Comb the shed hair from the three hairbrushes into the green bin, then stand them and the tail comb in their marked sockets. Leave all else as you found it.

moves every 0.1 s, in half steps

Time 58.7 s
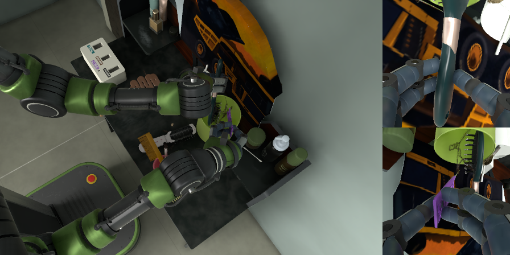C567 R540690329527560575404517522000t500488647i512502645m488500643e437678246 L535695371560562551422531554011t500514644i512486646m488487646e429667339

R491470484t500523489m500485491 L498454501500502503500
R491472484 L498456501501504507500
R491474486 L500462500502510512500
R493480488 L499466498503512516500
R494488490 L500476497504516520500
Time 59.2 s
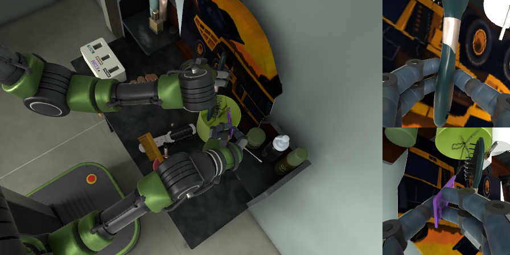C567 R539685326527560575404517522000t500488647i512502645m488500643e435678245 L535687371559564549422528557011t500514644i512486646m488487646e432665339

R495496491 L502486496506520526500
R496506495 L502496496507522530500
R496512498 L502500493509524532500
R497518500 L501502492509524532500
R497522500 L501504489510524531500
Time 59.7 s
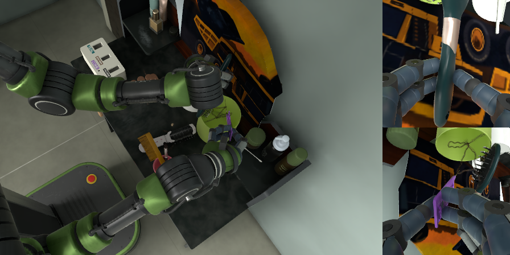C567 R539686325527560575404517522000t500488647i512502645m488500643e434678245 L536686370552574544429509570011t500514644i512486646m488487646e435663339

R497524500 L500504487512522529500
R497524500 L500504487510522528500
R497524500 L497504487511520525500
R497520500 L498504488510518521500
R497516500 L497504490509514516500
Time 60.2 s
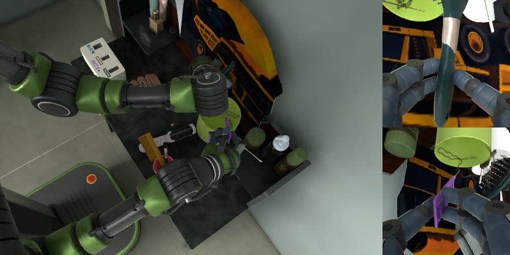C567 R539691325527560575404517522000t500488647i512502645m488500643e433677244 L536687367543580542440491579011t500514644i512486646m488488646e438661337

R497512500 L496502493506510510500
hold
Lt500481491i500518492m500515493
hold
hold
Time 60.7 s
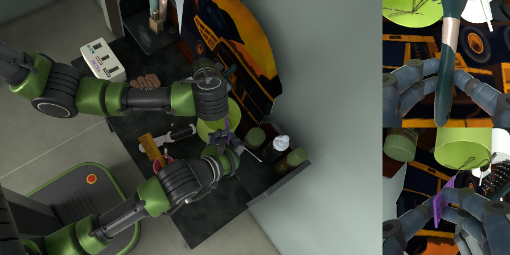C567 R539693325527560575404517522000t500488647i512502645m488500643e433677244 L536688366541580543444486582011t500515644i512486646m488488645e438661337

hold
hold
hold
hold
hold
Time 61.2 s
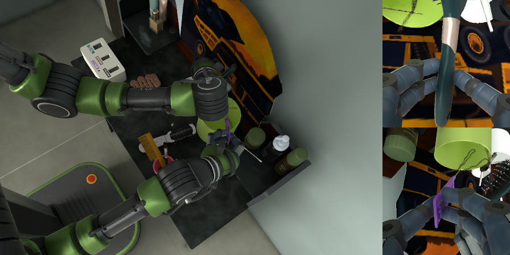C567 R539693325527560575404517522000t500488647i512502645m488500643e433677244 L536688366541580543444486582011t500515644i512487646m488488645e438661337

hold
hold
hold
hold
hold
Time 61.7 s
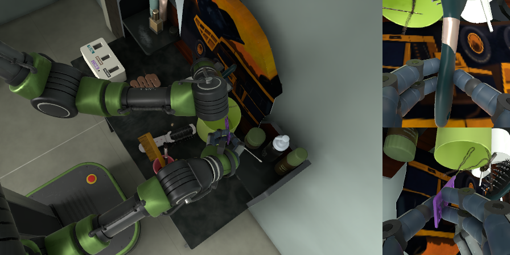C567 R539693325527560575404517522000t500488647i512502645m488500643e433677244 L536688366541580543444486582011t500515644i512487646m488488645e438661337

hold
hold
hold
hold
R496498501 L497494500
R493500501500502500500 L497488500
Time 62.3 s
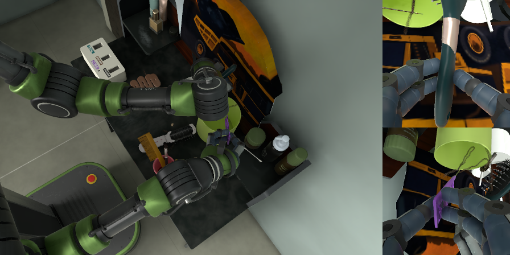C567 R539693325527560575404517522000t500488647i512502645m488500643e433677244 L536688366541580543444486582011t500515644i512487646m488488645e438661337

R490500501502504499500 L497476500498502501500
R489500499500506497500 L499466498499504498500
R487500500502506496500 L500454500
R484500500502508496500 L502450499497504497500
R483502499502508496500 L505448496497506497500
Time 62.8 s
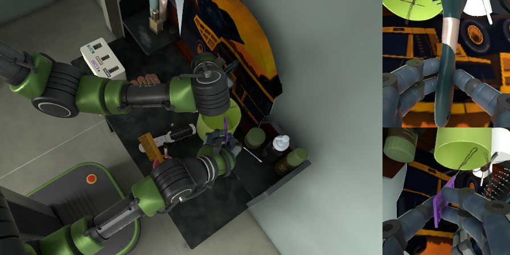C567 R537693325531559575405518525000t500488647i512502645m488500643e431677242 L536681366543580541445487583010t500515644i512487646m488488645e439661337

R481504493503510497500 L507454496497506497500
R480502483505510496500 L510462494497508497500
R480498473503512495500 L512470493497508497500
R478494461503512495500 L514480491497508497500
R476488452503512495500 L515488493498508494500
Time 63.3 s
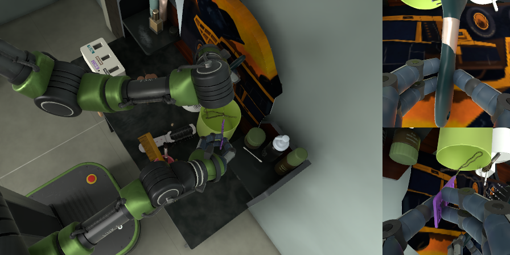C567 R534693321538556573408520533000t500488647i512502645m488500643e425675238 L539674365546580537449489586010t500515644i512487646m488488645e440659337

R471484446503512495500 L516502491498508494500
R465480443503512495500 L515512493498508494500
R460476443505510496500 L512524493497508497500
R455472446505510496500 L512530493497508497500
R450470456505508496500 L509536495497508497500
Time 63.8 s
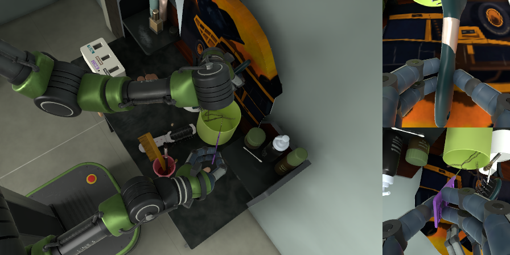C567 R529690311545553572411521540000t500488647i512502645m488500643e414670232 L542677363550579534453492588010t500515644i512487646m488488645e440660337

R446470467502508496500 L507538496497506497500
R446470480502506496500 L503538497497506497500
R448472488503506497500 L500536497497506497500
R456476498502504499500 L499530498
R463480505 L499520498
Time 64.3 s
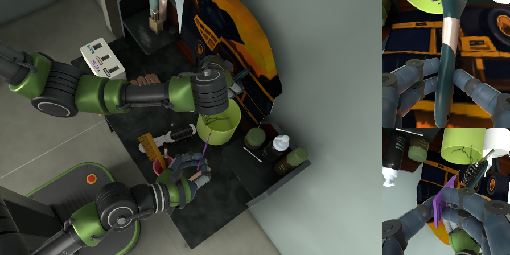C567 R518684305549551570413522545000t500488647i512502645m488500643e407664222 L544685362554579530457494590010t500515644i512487646m488488645e438661337

R469484510 L497510500499502498500
R476486512 L497504500
R480490514 Lt500480491m500513494
R485492513
R488496510
